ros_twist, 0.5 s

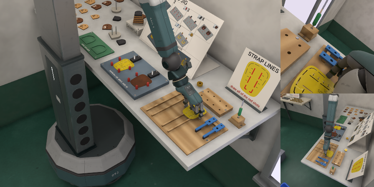R 180 -639 841, 12 -2 -99, 0 -100 2, 47, tips 15 3 125, 15 87 126, 6 44 73. Base. Camera -584 -1285 1823, 44 59 -67, 81 -59 2

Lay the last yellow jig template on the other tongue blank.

twist: {linear: {x: 0.000, y: 0.001, z: -0.001}, angular: {x: 0.00, y: 0.00, z: 0.00}}
gripper: {position: 0.051}
thumb: {thumb_x: 0.000, thumb_y: -0.009, thumb_z: 0.000}
index: {index_x: -0.001, index_y: 0.009, index_z: 0.000}
middle: {middle_x: 0.000, middle_y: 0.000, middle_z: 0.002}
cmd_vel: {linear: {x: 0.000, y: 0.000}, angular: {z: 0.000}}
